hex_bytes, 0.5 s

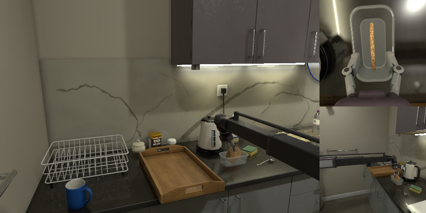R 413 484 1148, 41 90 13, 29 0 -96, 44. Camera 582, 0 20 98, 100 1 0

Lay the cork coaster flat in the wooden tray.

7E57FF83F8008008005FB
